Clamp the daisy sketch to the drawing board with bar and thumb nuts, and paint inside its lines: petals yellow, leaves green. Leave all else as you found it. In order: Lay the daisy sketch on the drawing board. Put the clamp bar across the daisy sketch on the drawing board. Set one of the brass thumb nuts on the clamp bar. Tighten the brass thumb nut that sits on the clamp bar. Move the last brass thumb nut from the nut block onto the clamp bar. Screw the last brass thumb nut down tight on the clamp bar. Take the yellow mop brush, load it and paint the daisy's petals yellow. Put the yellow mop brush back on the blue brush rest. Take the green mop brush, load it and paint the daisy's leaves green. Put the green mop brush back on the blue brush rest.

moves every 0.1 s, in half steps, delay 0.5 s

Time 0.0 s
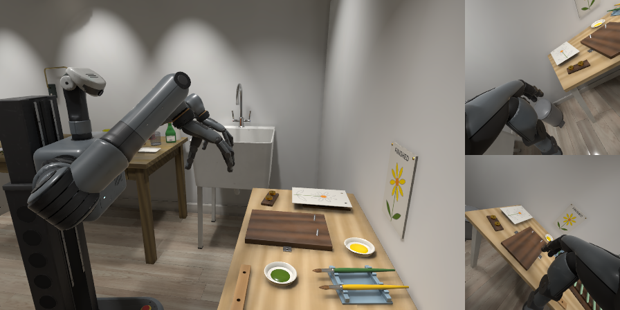C516 R484560441500600499600500500096t517487622i529606624m506607625r482607621e424551369 L483577557499600501400499499096t517513622i529394623m506393625r482393621e389557610

hold
R500496500 L500496500
R500488500e500488500 L500488500e500488500
R500478500e500476500 L500478500e500478500
R500468500e498466499 L500468500e500468500
R498460499e502464501 L498460499e500462500
R500450500e504458501 L500450500e500454500
R500448500e501454503 L500448500e500450500
R500458500e500458500 L500458500e500458500
R500460500e500460500 L500458500e500460500
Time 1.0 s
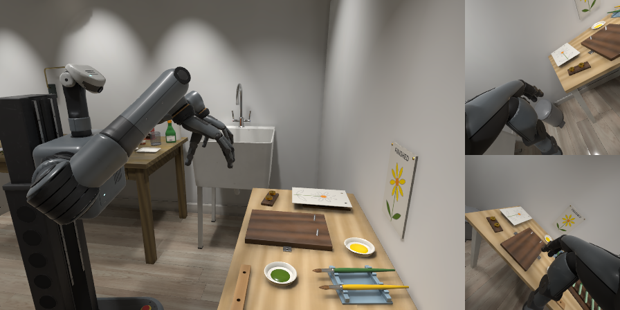C516 R484555441500600499600500500096t517487622i529606624m506607625r482607621e425546369 L483573557499600501400499499096t517513622i529394623m506393625r482393621e389552609

R500460500e500460500 L500460500e500460500
R498460499e500460500 L500460500e500460500
R498458499e500458500 L500458500e500460500
R500460500e500460500 L498460499e500460500
R500460500e500460500 L500460500e500460500
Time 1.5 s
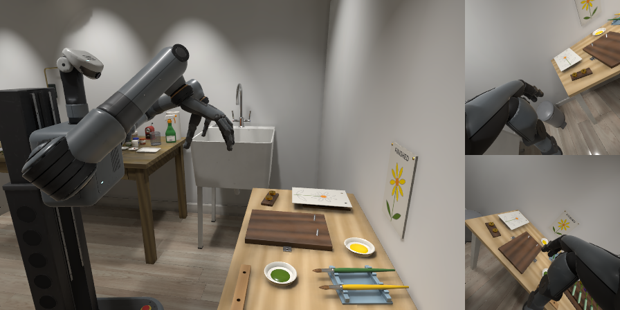C516 R484544441500600499600500500096t517487622i529606624m506607625r482607621e425537369 L483561557499600501400499499096t517513622i529394623m506393625r482393621e389542609

R500458500e500458500 L500458500e500458500
R500458500e500458500 L500458500e500458500
R500460500e500458500 L500460500e500460500
R500458500e500458500 L500458500e500458500
R500458500e500458500 L500458500e500458500
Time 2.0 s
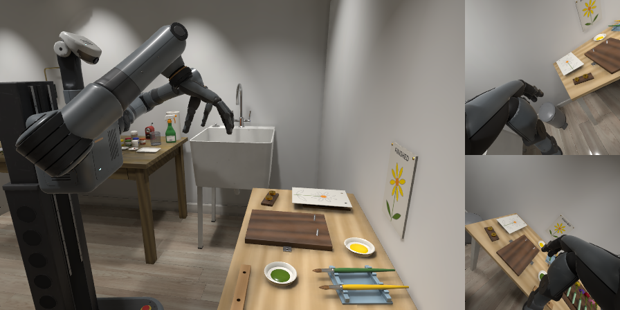C516 R484532441500600499600500500096t517487622i529606624m506607625r482607621e425525369 L483550557499600501400499499096t517513622i529394623m506393625r482393621e389531609

R500460500e500458500 L500460500e500460500
R500458500e500458500 L500458500e500458500
R500460500e500458500 L498460499e500460500
R500468500e497462497 L498468499e499464502
R498476499e495468496 L500476500e499472502
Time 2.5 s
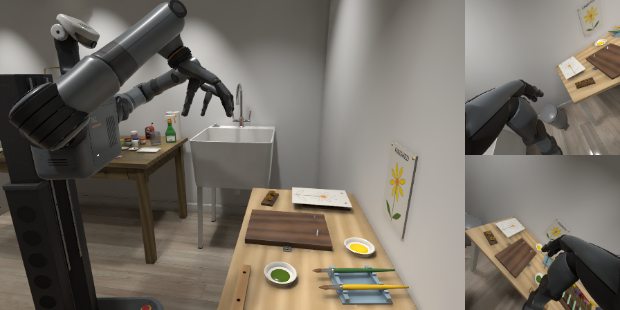C516 R484519441500600499600500500096t517487622i529606624m506607625r482607621e425512369 L483537558499600501400499499096t517513622i529394623m506393625r482393621e389517609

R498488499 L500488500e500486500
hold
hold
hold
hold
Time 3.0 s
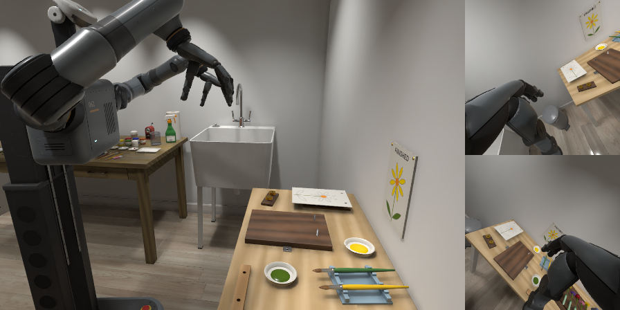C516 R484510441500600499600500500096t517487622i529606624m506607625r482607621e424501369 L483528557499600501400499499096t517513622i529394623m506393625r482393621e389507610

hold
B500500495
B500500481
L501500498 B500500463
R500500496 B500500446
L500498494 B500500437
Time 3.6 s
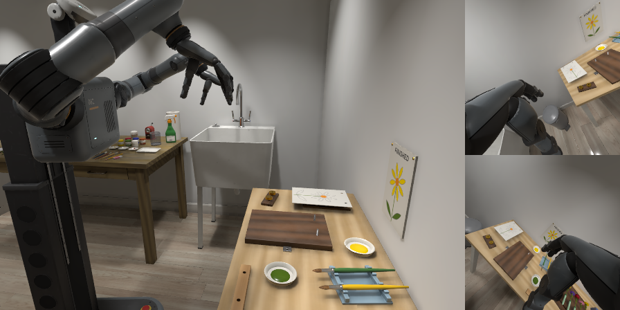C516 R484510441500600499600500500096t517487622i529606624m506607625r482607621e425501369 L483527557499600501400499499096t517513622i529394623m506393625r482393621e389507609

R498500493 L500498494 B500500435
B500500439
B500500448
R500498504 B500500462
L500500504 B500500480
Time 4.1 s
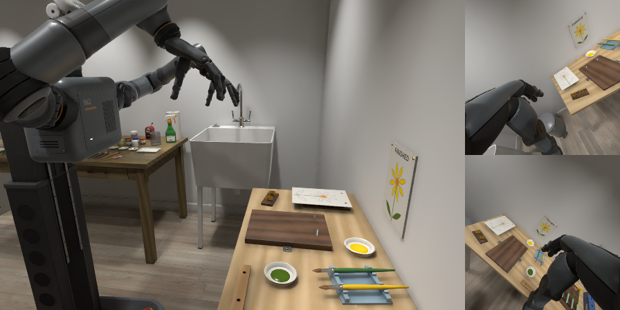C516 R477510424500600499599500486096t517487622i529606623m506607625r482607621e407501361 L493527539499600501401499514096t517513622i529394623m506393625r482393621e407506604

L500500504
R502498505 L500500506
hold
hold
hold
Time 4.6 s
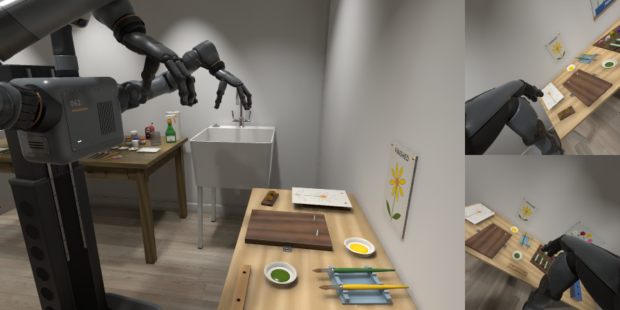C516 R464510404500600500595500469096t517487622i529606623m506607625r482607621e385501355 L501527515500600501405499531096t517513622i529394623m506393625r482393621e428506594

hold
hold
hold
L507510498505512498500t500498501i500502501m500503500r500503500
L514518497512524496500t500492502i499508501m500508500r501508500
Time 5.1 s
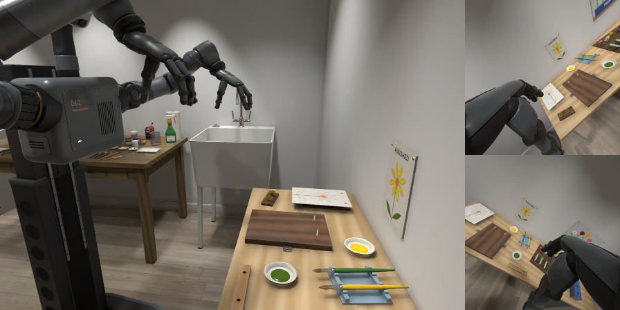C516 R465510405500600499595500469096t517487622i529606623m506607625r482607621e386501355 L500527516500600501405499530096t517513622i529394623m506393625r482393621e427507595

L519522495515528495500t500489501i499511501m500512500r501512500
L520526493517530496500t500489501i499511500m500512500r501512500
L520528493517532496500t500488500i499511500m500512500r501512500
L520526493515534495500t500488500i499512500m500512500r501512500
L522528493517534496500t500489500i499512500m500512500r501512500
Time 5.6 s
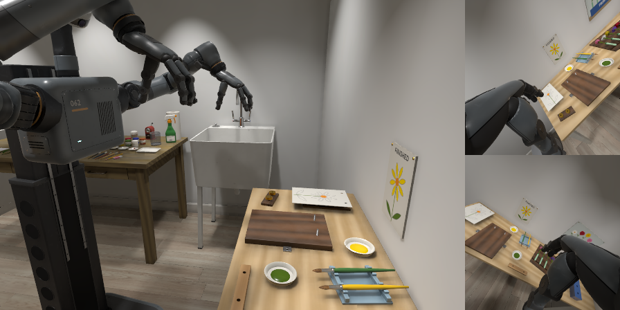C516 R465510405500600499595500469096t517487622i529606623m506607625r482607621e386501355 L501529516501600504407499536096t517511622i529395624m506395625r482395621e427507595

L521528495517532496500t500489500i499512500m500512500r501512500
L519526495517532496500t500491500i500505500m500505500r500505500
R500500500 L517526494517532496500t500498500i500504500m500505500r500504500
L517528494515532495500t500498500i500502500r500502500
L519528496515532495500m500501500
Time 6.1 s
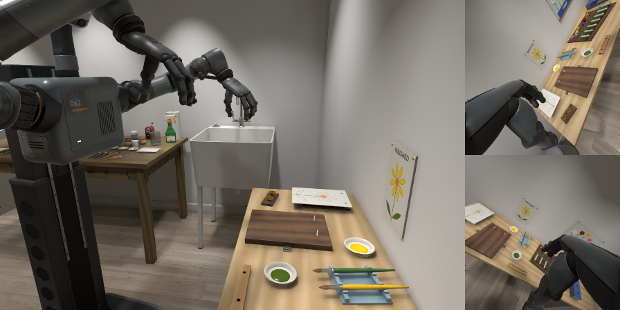C516 R465510405500600499595500469096t517487622i529606623m506607625r482607621e386501355 L508537515509598519424494565058t517491624i527417625m506416625r484417621e433507592

L519528496517532496500t500490498i499506499m500503499
L519526495517532496500t500499500i500501500m500501500
L519526495517532496500t499500500i500499500
L519528495517532496500
L519528495517534496500t500501500
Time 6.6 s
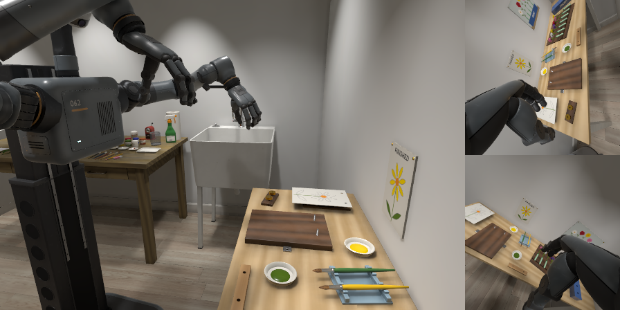C516 R465510405500600499595500469096t517487622i529606623m506607625r482607621e386501355 L513544514520593530447485583043t517484624i526425625m506424625r485424621e439514589

L519526496517534496500
L519528496517532496500
L519528496515532495500
L517528496515532495500
L519528496517532496500
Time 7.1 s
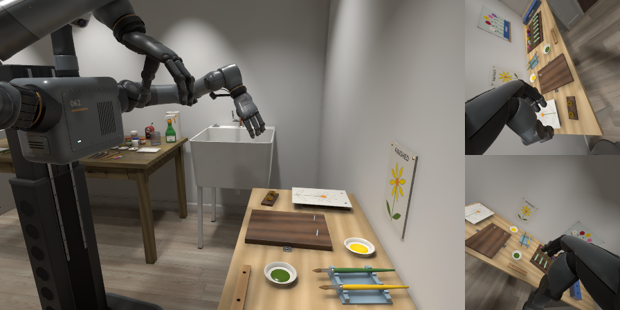C516 R465510405500600499595500469096t517487622i529606623m506607625r482607621e386501355 L519551513533588535471474592040t516481623i526425625m506425625r485424621e443518586

L519526496517532496500
L519528496517534496500
L518528498517534496500
L518526498517532496500
L518526498517532496500
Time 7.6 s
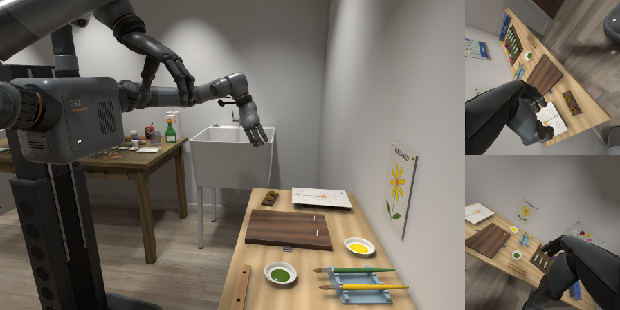C516 R465510405500600499595500469096t517487622i529606623m506607625r482607621e386501355 L525559512549580535502459591040t517482623i526425625m506425625r485424621e448523582

L520528497515532495500
L520528499515532495500
L518528498517532496500
L518526498517532496500
L520526499517532496500
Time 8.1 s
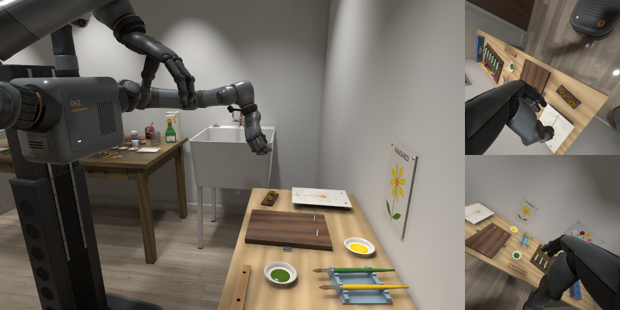C516 R465510405500600499595500469096t517487622i529606623m506607625r482607621e386501355 L531567511562573530527445579040t517482623i526425625m506425625r485424621e451526578

L520526497517532494500
L520528497517532494500
L518528498517534496500
L520526499515532495500
L520526499515532495500
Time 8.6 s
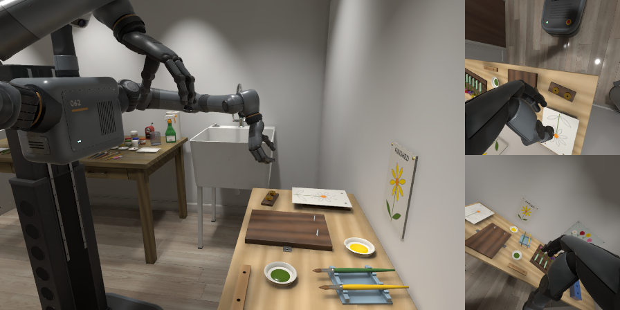C516 R465510405500600499595500469096t517487622i529606623m506607625r482607621e386501355 L536574510572567520544434560040t517482623i526425625m506425625r485424621e453528575

L520528499517534496500
L522526500517532496500
L522526500517532496500
L520526499517532496500
L520526499517532496500
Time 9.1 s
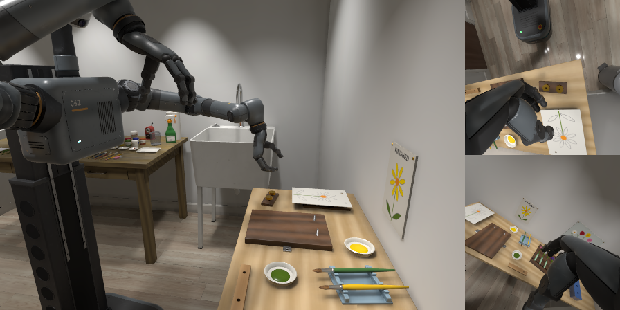C516 R465510405500600499595500469096t517487622i529606623m506607625r482607621e386501355 L542581509579561507556424533040t517482623i526425625m506425625r485424621e456530571

L517524500514528497500
L515518499511522498500
L508510501507514498500
hold
L498500499
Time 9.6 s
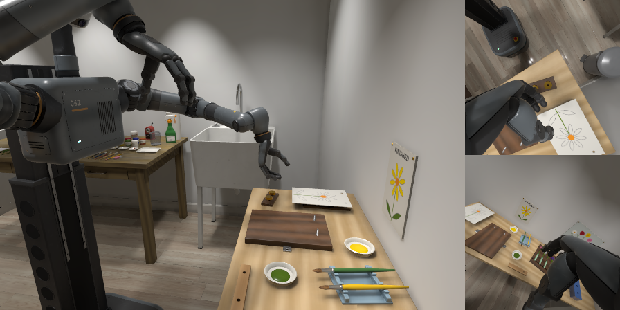C516 R465510405500600499595500469096t517487622i529606623m506607625r482607621e386501355 L548588508581558491558419502040t517482623i526425625m506425625r485424621e458532567

hold
L503502499
L511520498502500507500
L520540497503500514500
L527552495504500519500
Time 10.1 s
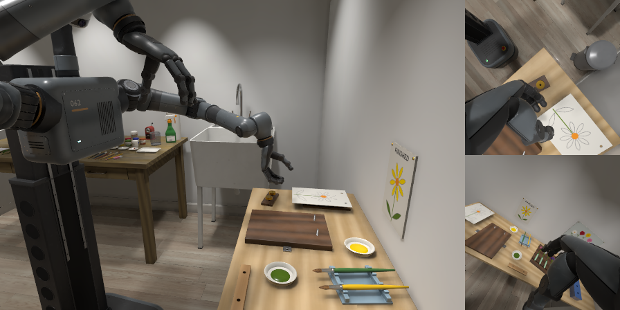C516 R465510405500600499595500469096t517487622i529606623m506607625r482607621e386501355 L550592508580558483556418488040t517482623i526425625m506425625r485424621e459533565

L529556496505500521500
L523550496504500517500
R498500499 L517540496503500510500
L511532498
R499498502 L508524501499500497500
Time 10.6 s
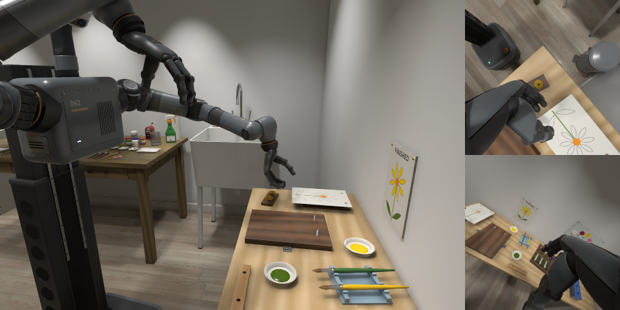C516 R465510405500600499595500469096t517487622i529606623m506607625r482607621e386501355 L553598508576563484562423487040t517482623i526425625m506425625r485424621e461534561

L511514500496500488500
L517506500495500479500
L520500499496500477500
L516498498495500479500m500499500
L510500495497500486500
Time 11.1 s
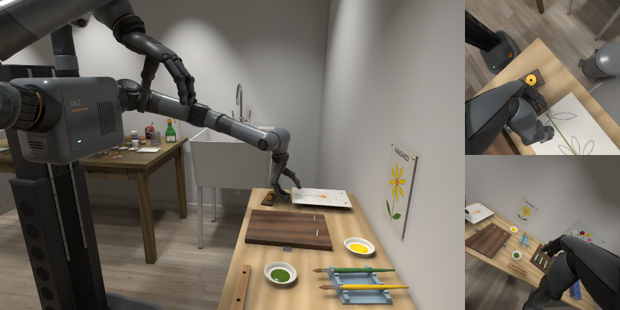C516 R465510405500600499595500469096t517487622i529606623m506607625r482607621e386501355 L559611507569571485570430485040t517482623i526425625m506425625r485424621e466539544

hold
L501502498
hold
R498500499 Lt500497500i500503500m500502500r500503500
Lt500495500i500505500m500504500r500505500
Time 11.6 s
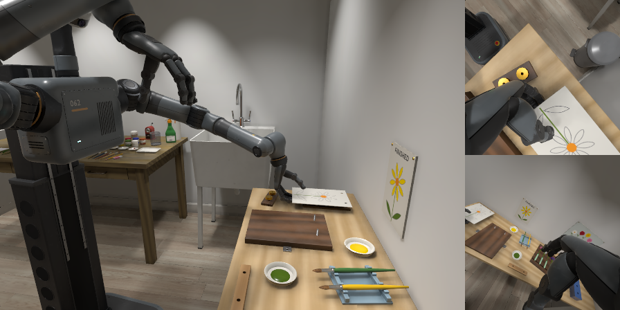C516 R465509405500600499595500469096t517487622i529606623m506607625r482607621e386501355 L563611506580558483557419488040t517482623i526425625m506426624r485424621e464541548

Lm500504500r500505500
Lt500496500i500505500m500504500r500505500
Lt500496500i500505500m500504500r500505500
R500500500 Lt500496500i500505500m500504500r500505500
Lt500496500i500505500m500504500r500506500
Lt500496500i500505500m500504500r501506500
L499500502t500496500i500505500m500504500r501506500
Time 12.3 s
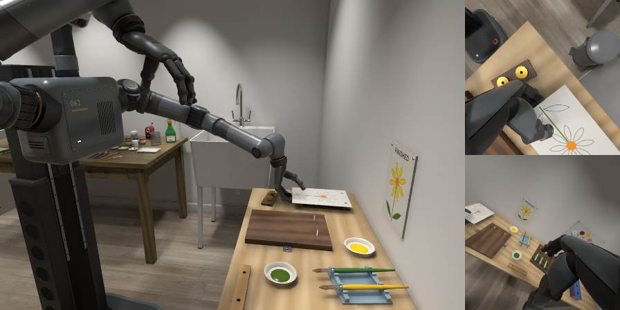C516 R465510405500600499595500469096t517487622i529606624m506607625r482607621e386501355 L563611506580557483556418488032t517478623i526429625m506429624r485429621e464541548

Lt500496500i500505500m500505500r501506500
Lt500496500i500505500m500505500r501506500
Lt500496500i500505500m500505500r501506499
Lt500496500i499505500m500505500r501506499
Lt500495500i499506500m500505500r500505500
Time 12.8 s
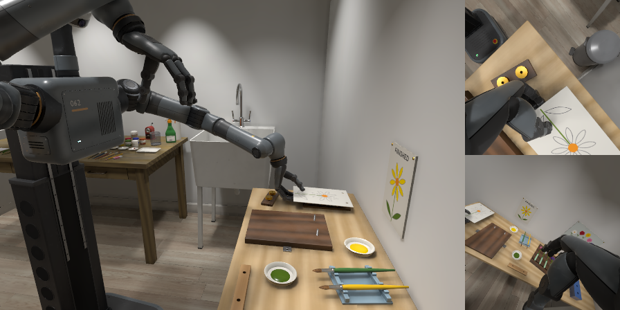C516 R465510405500600499595500469096t517487622i529606623m506607625r482607621e386501355 L563611506580557483556418488019t517472624i525437625m506436624r486437621e464541549

Lt500495500m500505500
Lt500499499i500502499m500500499r500501500
Lt501485495i499508496m500502498r500504498
Lt503473488i499515493m500505497r500506497
L501500498t505465483i499518491m500508496r501506497
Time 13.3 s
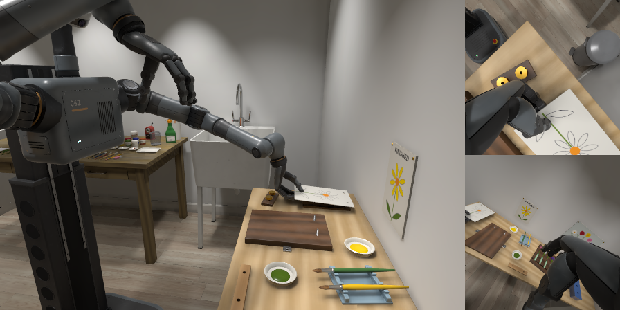C516 R465510405500600499595500469096t517487622i529606623m506607625r482607621e386501355 L563611506580557483556418488006t517466624i524445625m506444625r487446621e464541549

hold
L500502500i499518492r501507497
hold
L499504502
hold
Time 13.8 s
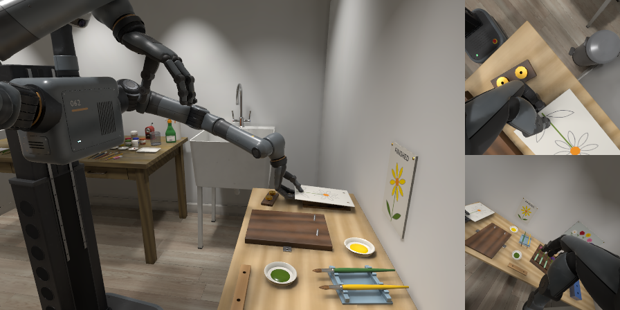C516 R465510405500600499595500469096t517487622i529606623m506607625r482607621e386501355 L563611506580557483556418488000t516463623i524448624m506447623r487447621e464541549

hold
L500502500
L500502500500500500500
L500496500497500490500
L499488502495498479500e485498539
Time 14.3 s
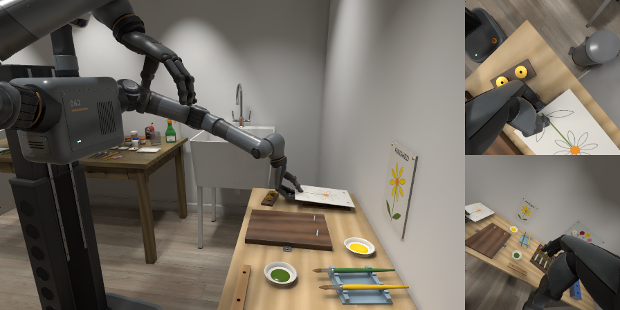C516 R465510405500600499595500469096t517487622i529606623m506607625r482607621e386501355 L563611506581556483555417488000t516463623i524449624m506448623r487447621e464542549

L497484503494498470500
L497480503492500465500
L497476503491500467500
L498468499492500469500
L499460497494502470500
L500454500494502470500
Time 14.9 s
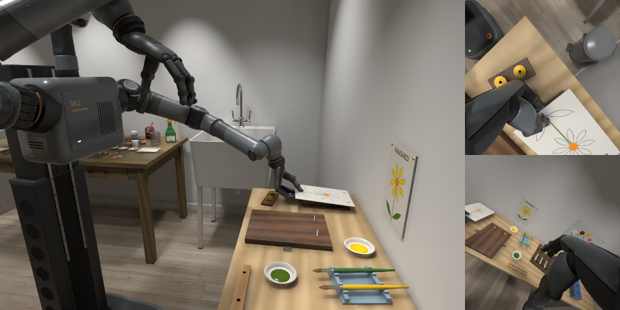C516 R465510405500600499595500469096t517487622i529606623m506607625r482607621e386501355 L563610506585549482548413490000t516462623i524449624m506448623r487448621e462542553

L499454502495500474500
L498460499496500477500
L500476500497500486500
hold
hold
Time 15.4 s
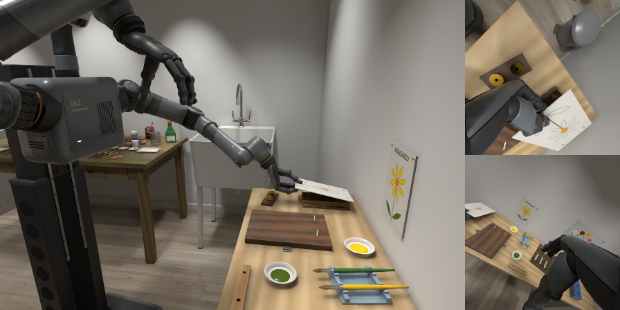C516 R465510405500600499595500469096t517487622i529606623m506607625r482607621e386501355 L563600506596517480517401496000t517462623i524449624m506449622r487451620e455545565

hold
hold
hold
L499500502
hold
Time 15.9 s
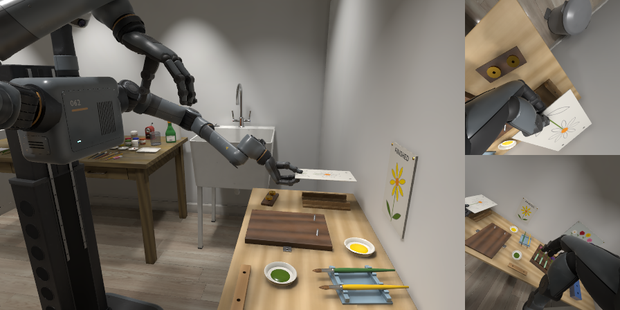C516 R465510405500600499595500469096t517487622i529606623m506607625r482607621e386501355 L563592506598504479504400500000t517462623i524449624m506449622r487451620e452546567

hold
hold
L487500484
L472502468503500499500
L455504449504498501500
L446504434504498501500
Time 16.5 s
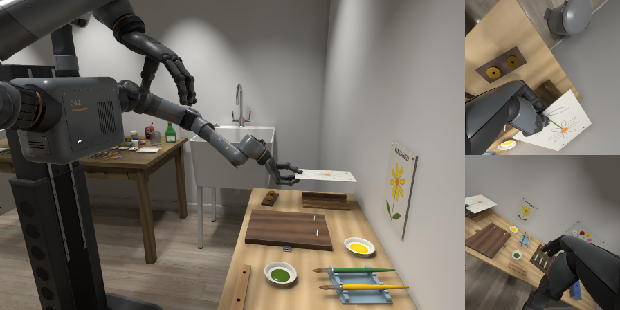C516 R465510405500600499595500469096t517487622i529606623m506607625r482607621e386501355 L563593506598504479504400500000t517462623i524449624m506449622r487451620e452546567

L441504426504498501500
L438504427504498501500
L438504427504498501500
L440504428506498502500t507469484i499518491r500502499
L440504428505498504500
L438504427503498503500
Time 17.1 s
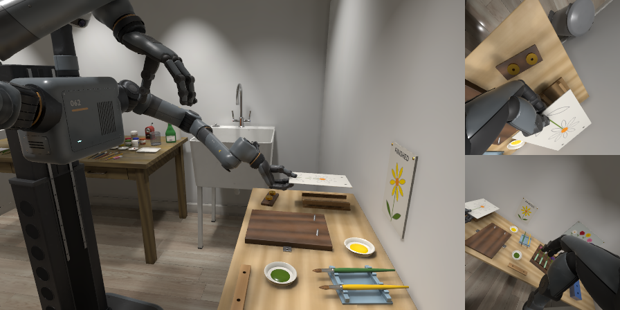C516 R465510405500600499595500469096t517487622i529606623m506607625r482607621e386501355 L553594494598505480505400497000t517462623i524449624m506449622r487451620e452550564

L438506427504498501500
L441506430504496501500
L446508434505498504500
L455512444504498506500
L472524466504498512500
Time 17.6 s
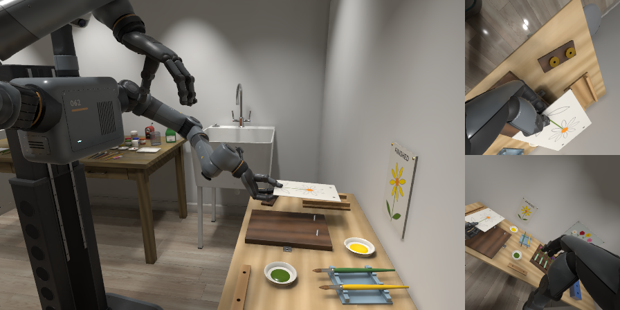C516 R465510405500600499595500469096t517487622i529606623m506607625r482607621e386501355 L536595474598509483508401493000t517462623i524449624m506450622r487451620e454556553

R501500503 L489530485503500514500
L498518495501500509500
hold
hold
hold
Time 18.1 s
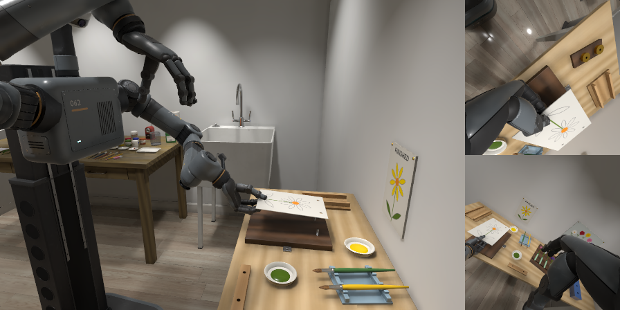C516 R465510405500600499595500469096t517487622i529606623m506607625r482607621e386501355 L521598457598514485512401489000t517462623i524449624m506450622r487451620e455561540

hold
R498500499 L500500500t505468484m500504499
L500504500500502500500
L500508500
L502508501502500501500
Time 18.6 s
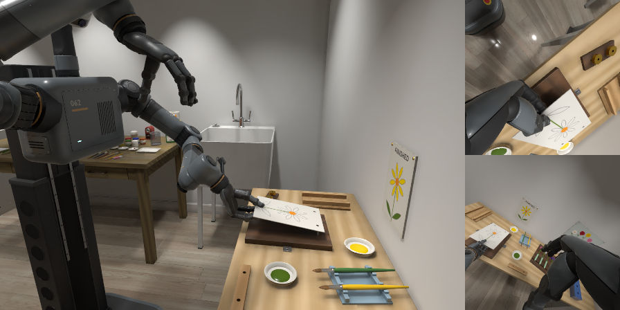C516 R465510405500600499595500469096t517487622i529606623m506607625r482607621e386501355 L520601456597519486518402488000t517462623i524449624m506450622r487451620e455561538

L503506499503500503500
L503504499502500505500
L501502498500500504500
L500500500500500504500
L502502501500500506500
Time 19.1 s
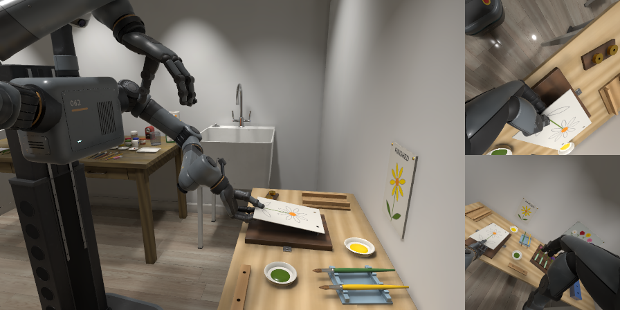C516 R465510405500600499595500469096t517487622i529606623m506607625r482607621e386501355 L521603455597519485518402488000t517462623i524449624m506449622r487451620e454562539

L502504501500500506500
L503504499502500505500
L501504498500500504500
hold
hold
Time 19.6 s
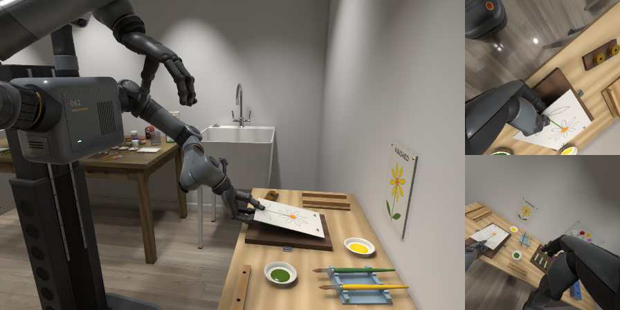C516 R465510405500600499595500469096t517487622i529606623m506607625r482607621e386501355 L521604455596524485522403486000t517462623i524449624m506449623r487451620e455561537

L499500502
hold
L500502500500500506500
L500506500499500519500
L498508499497500529500
L498510499497500535500
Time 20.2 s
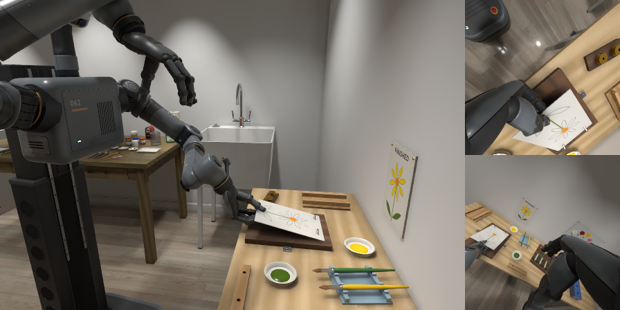C516 R465510405500600499595500469096t517487622i529606623m506607625r482607621e386501355 L521605455595528485526404486000t517462623i524449624m506449623r487451620e455561537

L500510500497498535500
L500510500497498531500t506469484m500506497
L499508502498500523500
hold
hold
